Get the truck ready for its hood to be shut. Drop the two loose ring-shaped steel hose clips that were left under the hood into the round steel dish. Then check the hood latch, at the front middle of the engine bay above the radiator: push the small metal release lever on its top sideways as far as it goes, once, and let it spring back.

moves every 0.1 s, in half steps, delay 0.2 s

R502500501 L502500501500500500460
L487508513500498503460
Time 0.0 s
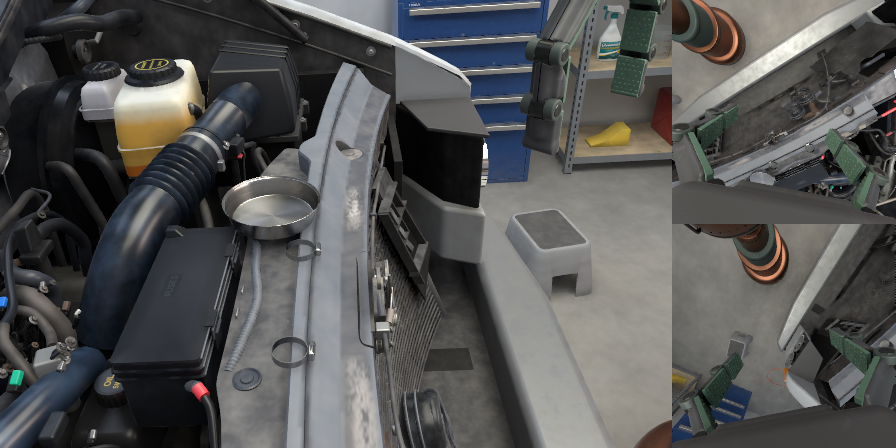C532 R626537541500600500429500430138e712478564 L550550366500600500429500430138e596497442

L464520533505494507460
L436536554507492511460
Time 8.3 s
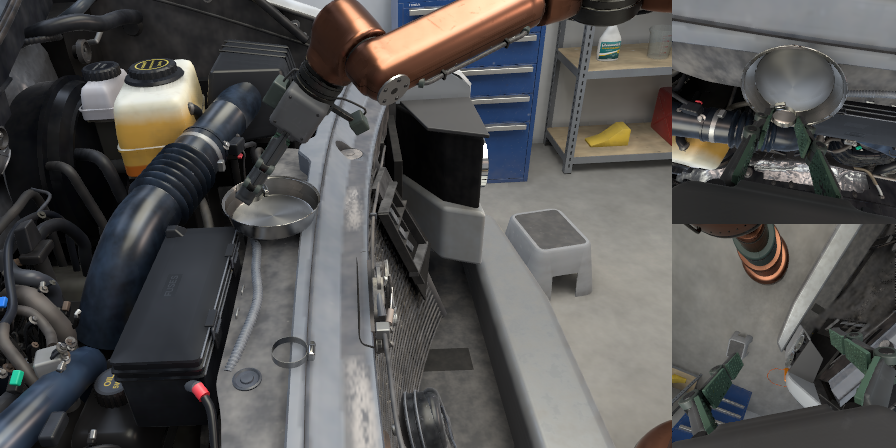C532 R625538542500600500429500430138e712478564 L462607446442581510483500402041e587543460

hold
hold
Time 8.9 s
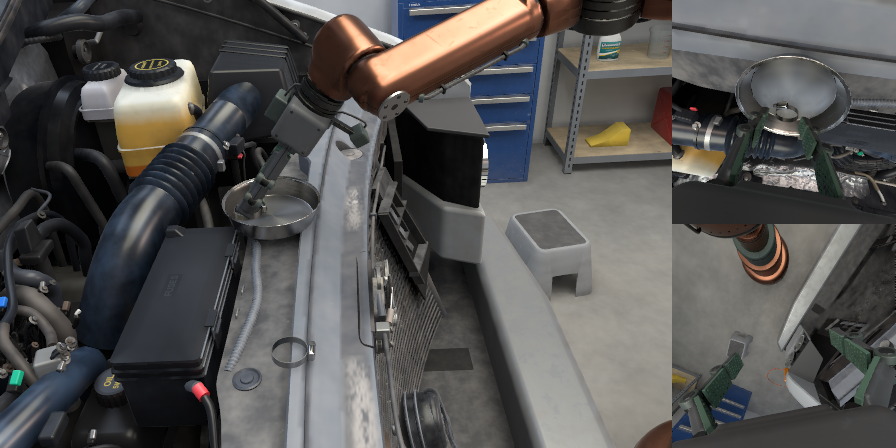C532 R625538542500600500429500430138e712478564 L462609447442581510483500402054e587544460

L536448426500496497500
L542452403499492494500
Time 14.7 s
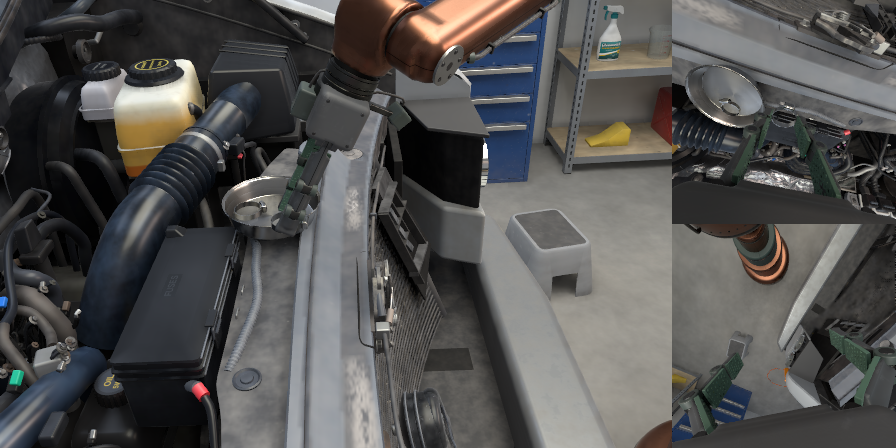C532 R626538542500600500429500430138e712478564 L478599423455589499502500400041e589532463

L493502589
L494506562
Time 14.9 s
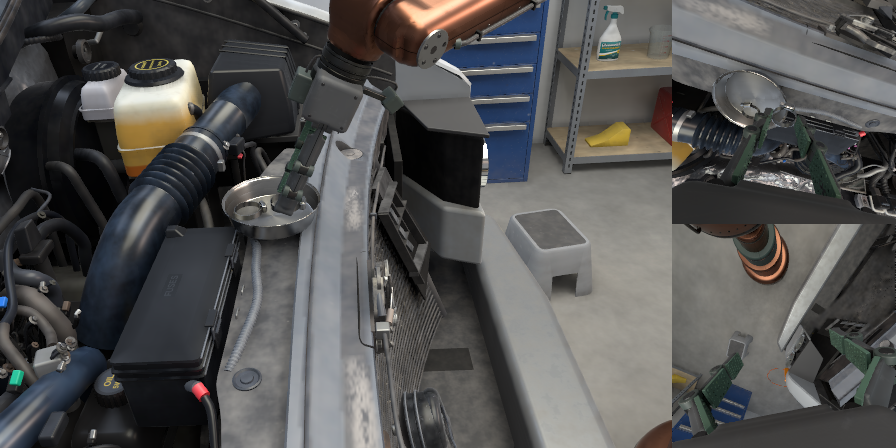C532 R625538542500600500429500430138e712478564 L477598434455589500501500400041e591532467

L497506533
L499506514
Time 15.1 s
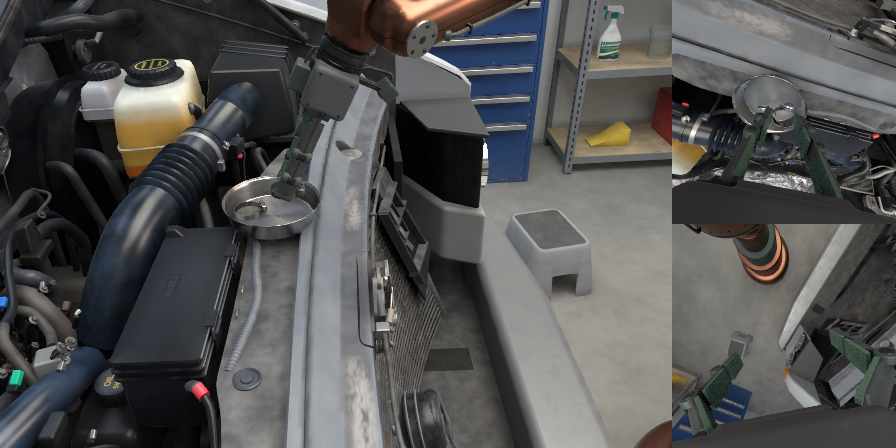C532 R626538542500600500429500430138e712478564 L476598442454589500500500400041e592533469

hold
hold
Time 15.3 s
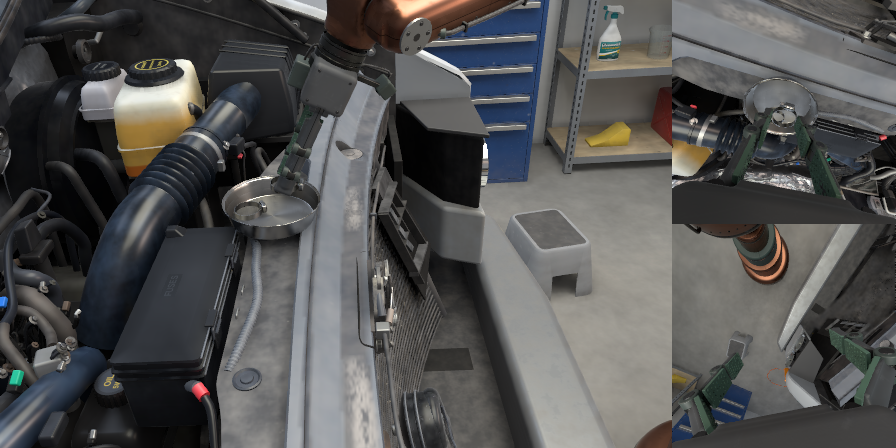C532 R626538542500600500429500430138e712478564 L476599444454589500500500400041e592533470

hold
hold
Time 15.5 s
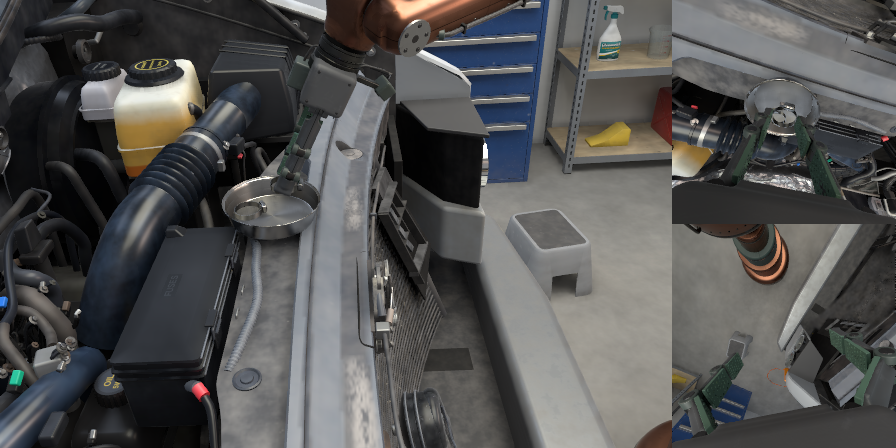C532 R625538541500600500429500430138e712478564 L476599444454589500500501400041e592534470

hold
hold
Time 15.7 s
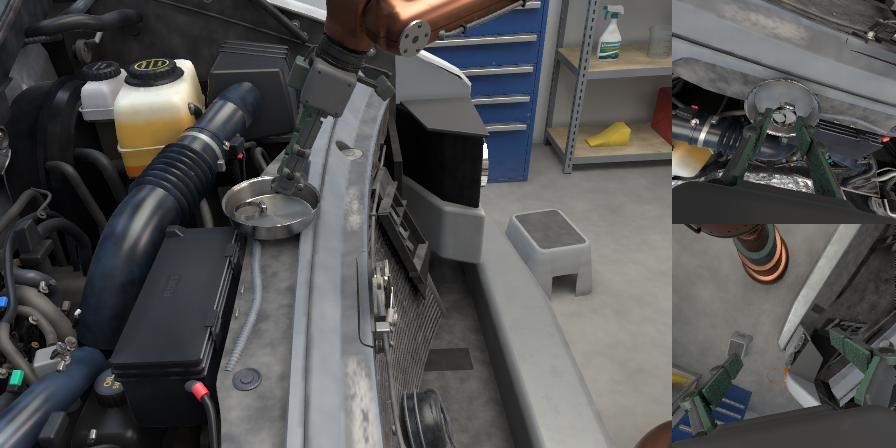C532 R626538542500600500429500430138e712478564 L476599445454589500500501400041e592534470

L502518501498500499500
L502538501
L502552501
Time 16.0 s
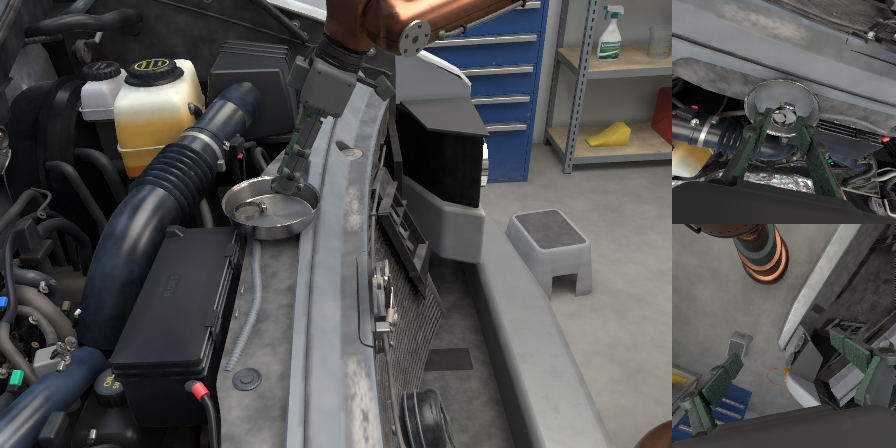C532 R626538542500600500429500430138e712478564 L476600445455589500500500400041e592534470

L502552501
L502540501
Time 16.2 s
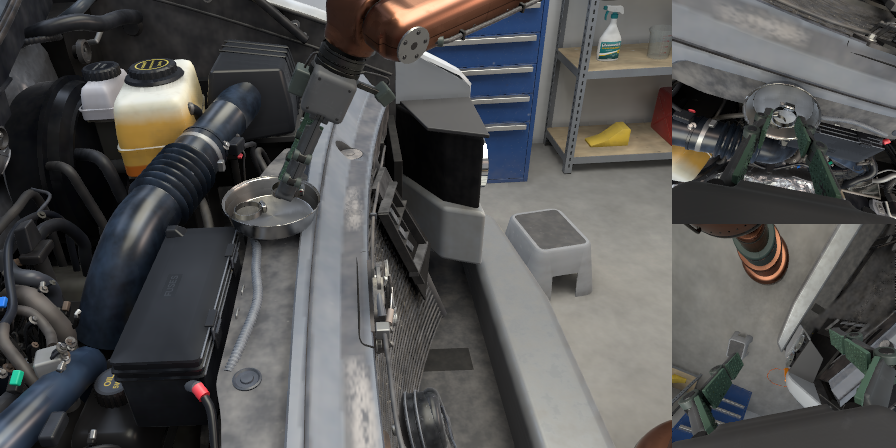C532 R626538542500600500429500430138e712478564 L476604445455589500500500400041e592536470

L503530500499500502513
hold
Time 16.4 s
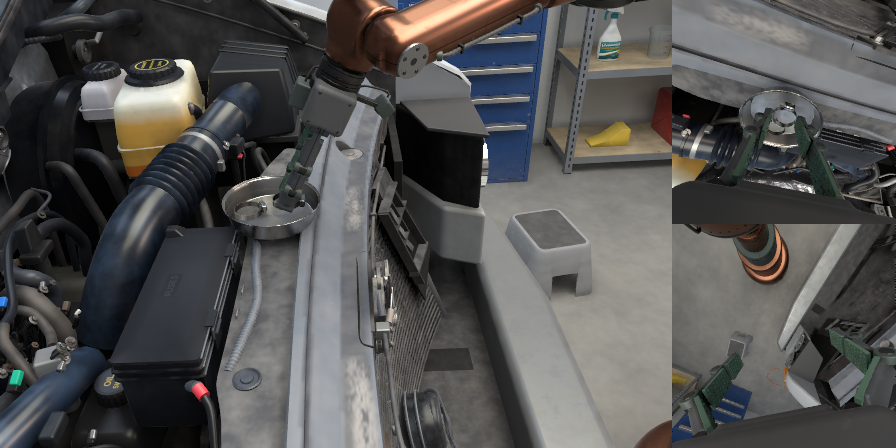C532 R625538542500600500429500430138e712478564 L476608445455589500500500400041e592539470

hold
hold
